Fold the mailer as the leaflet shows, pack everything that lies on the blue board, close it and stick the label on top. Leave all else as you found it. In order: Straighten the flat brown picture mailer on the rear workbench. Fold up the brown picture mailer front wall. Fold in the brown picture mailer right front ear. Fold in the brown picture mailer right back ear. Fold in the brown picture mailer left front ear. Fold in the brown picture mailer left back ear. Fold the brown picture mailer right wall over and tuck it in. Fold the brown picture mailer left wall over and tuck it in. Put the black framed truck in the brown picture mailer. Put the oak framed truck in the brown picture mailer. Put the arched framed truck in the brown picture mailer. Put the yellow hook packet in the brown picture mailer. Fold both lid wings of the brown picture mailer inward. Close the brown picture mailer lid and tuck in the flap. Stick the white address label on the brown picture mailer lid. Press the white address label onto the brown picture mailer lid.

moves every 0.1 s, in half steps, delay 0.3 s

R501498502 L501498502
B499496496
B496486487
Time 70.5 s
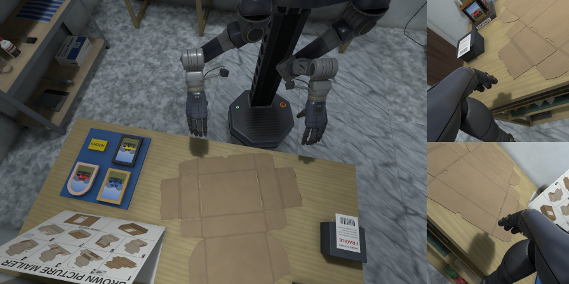C567 R484679347500600500505500400096t515488623i521606624m504606625r487607622l472604602e470682426 L582684340500600500495500600096t515512623i521394624m504394625r487393622l472396602e582687420

B493472474
B490461463
B487453456
B486450454
B486452455
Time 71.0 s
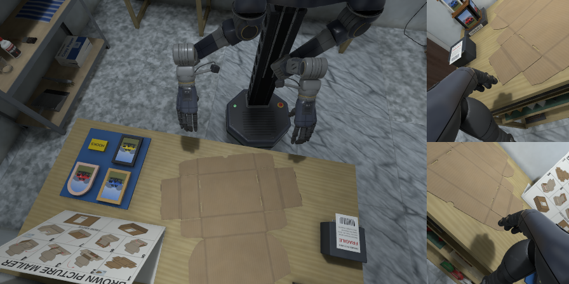C567 R471679354499600500500500400096t515488623i521606624m504606625r487607622l472604602e463682432 L568684342499600500500500600096t515512623i521394624m504394625r487393622l472396602e574687421

B488458460
B491467468
B494479480
hold
hold
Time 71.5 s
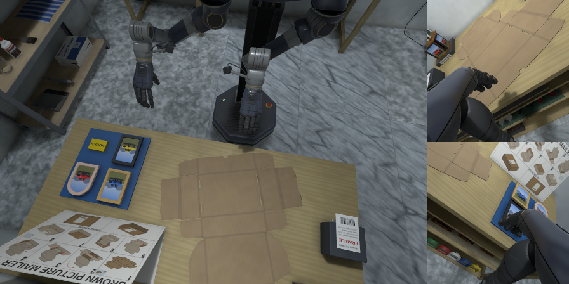C567 R427679384501600500482500402096t515488623i521606624m504606625r487607622l472604602e432682464 L520684355501600500518500598096t515512623i521394624m504394625r487393622l472396602e538687432

L509500499
hold
hold
hold
hold
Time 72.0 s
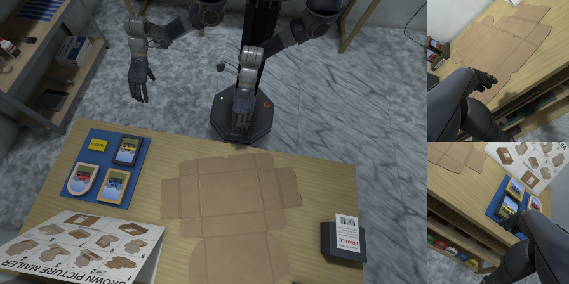C567 R426679385500600500481500402096t515488623i521606624m504606625r487607622l472604602e430682466 L519684355500600500519500598096t515512623i521394624m504394625r487393622l472396602e537687433

hold
hold
hold
R515504463503494501500
R528510422504488500500
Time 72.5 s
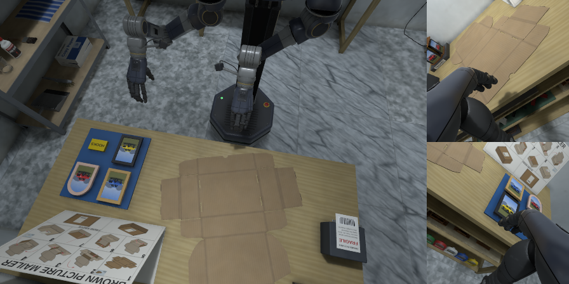C567 R425679386500600500481500402096t515488623i521606624m504606625r487607622l472604602e430682466 L517684355500600500519500598096t515512623i521394624m504394625r487393622l472396602e536687433

R535512407507486500500
R535512407507486500500
R534510409505486501500e493472427
R534510412503486501500e497470429
R534510412504486500500
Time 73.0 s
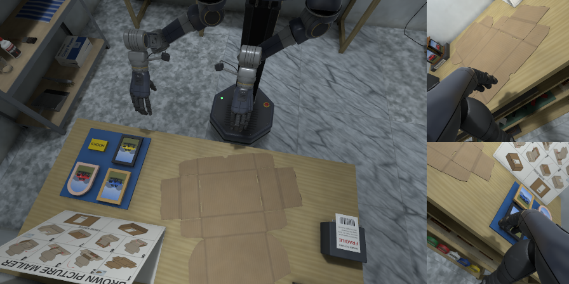C567 R430682370500600505490505401096t515488623i521606624m504606625r487607622l472604602e428679455 L517684355500600500519500598096t515512623i521394624m504394625r487393622l472396602e536687433

R534512409505486501500
R534512409505486501500
R534510409504488500500
R533510410504488500500
R533510410503486501500
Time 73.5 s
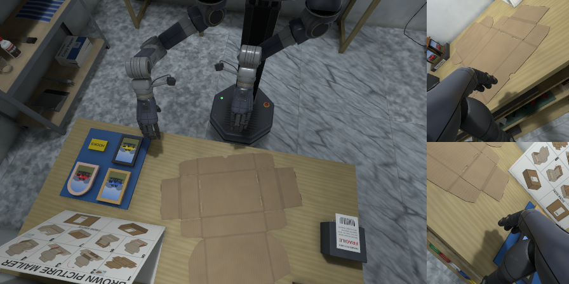C567 R439685345499599511503511401096t515488623i521606624m504606625r487607622l472604602e428671433 L517684356500600500519500598096t515512623i521394624m504394625r487393622l472396602e536687433

R533510410503486501500e543458420
R531510416505488501500
R520504448503492501500
hold
hold
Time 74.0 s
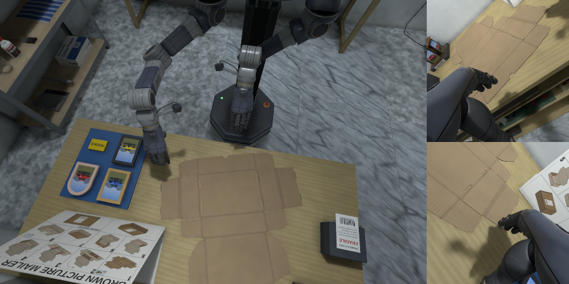C567 R448689320498599517516517403096t515488623i521606624m504606625r487607622l472604602e438661411 L517684355500600500519500598096t515512623i521394624m504394625r487393622l472396602e536687433

hold
R501500502498500501500
R503500501
L502498499
L495494496498502501500
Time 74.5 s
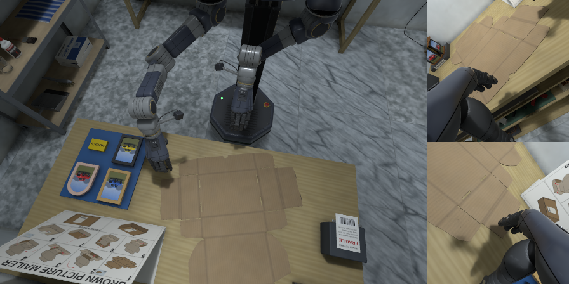C567 R449689315497598517518517403096t515488623i521606624m504606625r487607622l472604602e442658405 L517684356500600500519500598096t515512623i521394624m504394625r487393622l472396602e536687433

L486488488497504502500e499496482
L475480478496508505500e498492469
L464474468494510506500e497488460
L458468457492512507500e500484449
L453464449491514508500e502482438
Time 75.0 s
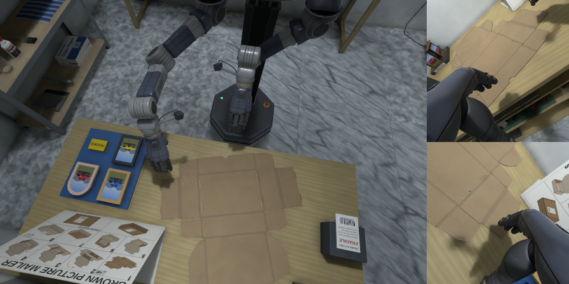C567 R449689315497599517518517403096t515488623i521606624m504606625r487607622l472604602e442658405 L515682353499600499521501598096t515512623i521394624m504394625r487393622l472396602e536687432

L453462442490516506500e506478429
L456462435490516503500e513476420
L464464428492514502500e522472412
L476472421494512501500e533470408
L491482415497510499500e544468406
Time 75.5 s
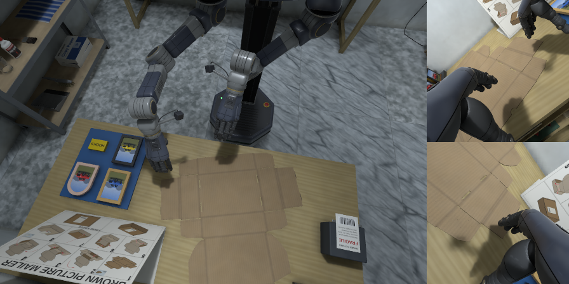C567 R449690315497599517518517403096t515488623i521606624m504606625r487607622l472604602e442658405 L502673339494600492534510594096t515512623i521394624m504394625r487393622l472396602e536682417

L510496408501506497500e553466405
L533508403504500495500e565466410
L557520401506496494500e572464415
L580530401510490494500e582464423
L605538402513484495500e586462430
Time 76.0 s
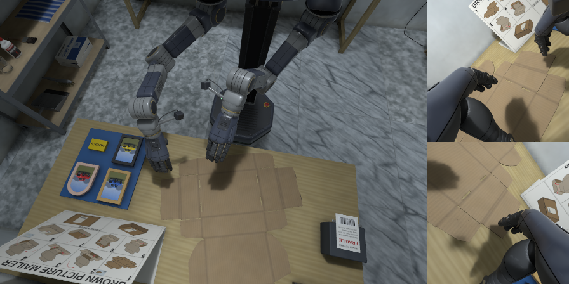C567 R449690315497599517518517403096t515488623i521606624m504606625r487607622l472604602e442658405 L499669315496599491542510590096t515512623i521394624m504394625r487393622l472396602e546673392

L624542407514480496500e586464441
L639544417515476498500e588466452
L647540430515474498500e584466461
L648536444513472499500e578468470
L639530456512472500500e569470479
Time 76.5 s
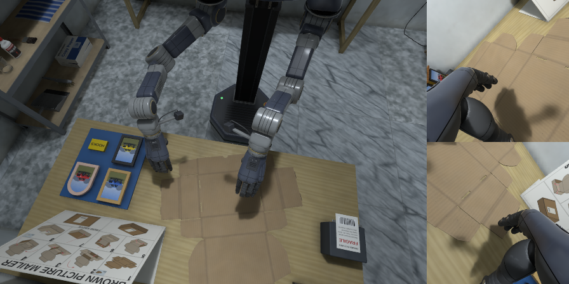C567 R449690315497599517518517403096t515488623i521606624m504606625r487607622l472604602e442658405 L525679289503600503530496595096t515512623i521394624m504394625r487393622l472396602e568663372

L625524467509476499500e557472487
L604518479507480500500e544478492
L580512489504484500500e535484496
L551506495503490501500
L523502500500496500500
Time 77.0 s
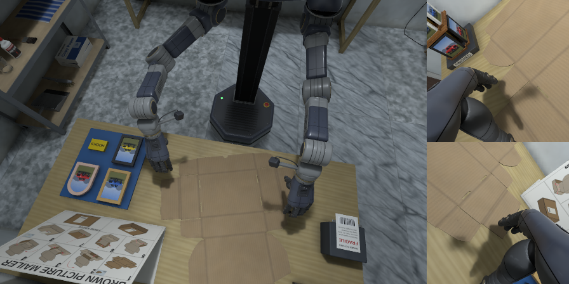C567 R449689315497599517518517403096t515488623i521606624m504606625r487607622l472604602e442658405 L562688276501599516505484599096t515512623i521394624m504394625r487393622l472396602e589656365

hold
hold
hold
hold
L500498504
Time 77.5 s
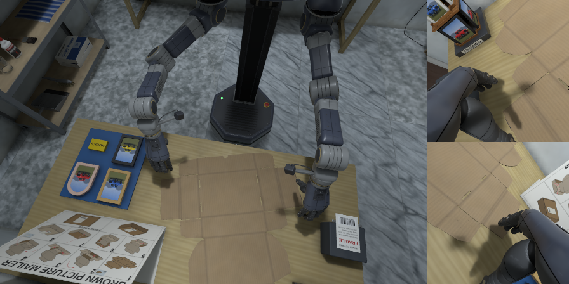C567 R449689315497599517518517403096t515488623i521606624m504606625r487607622l472604602e442658405 L572690274500599517499483598096t515512623i521394624m504394625r487393622l472396602e594654364

L500498507
hold
hold
hold
R502502503 L502502503
R502516503e502516496 L502516503e497510499
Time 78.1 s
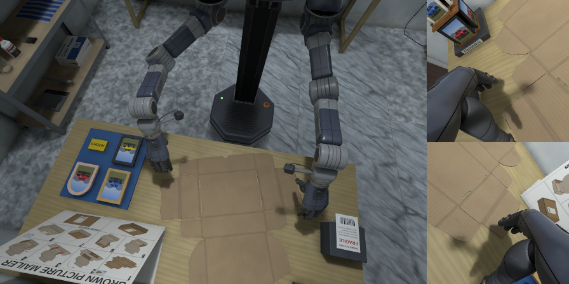C567 R449689315497599517518517403096t515488623i521606624m504606625r487607622l472604602e442658405 L571690275500599517499483599096t515512623i521394624m504394625r487393622l472396602e595655364

R501532502e502530496 L500532504e497526499
R501540502e504538495 L500540504e497534499
R501534502e504534495 L502534503e495530499
R502522503e502526496 L502522503e495522499
hold
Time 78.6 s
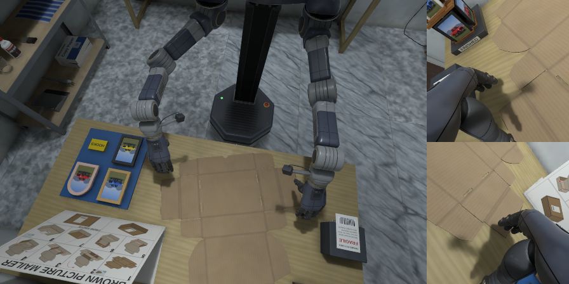C567 R449695315497598517518517403096t515488623i521606624m504606625r487607622l472604602e442662405 L571695275500598517499483598096t515512623i521394624m504394625r487393622l472396602e595658364

hold
R501496502
hold
L502500503
R501514502 L502514503
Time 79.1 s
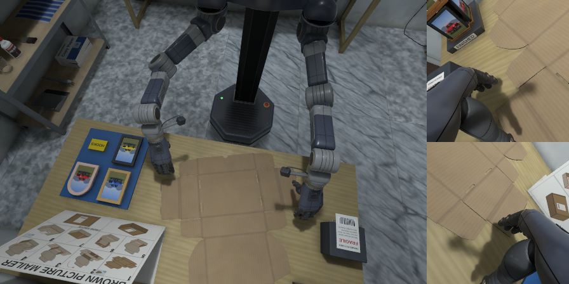C567 R449699315497599517518517403096t515488623i521606624m504606625r487607622l472604602e442667405 L571699275500599517499483599096t515512623i521394624m504394625r487393622l472396602e595664364

R499546503 L503546505500498500500
R500562504 L503564505
R501554502 L502554503
R501532502 L502530503
R502512503 L503512505
hold
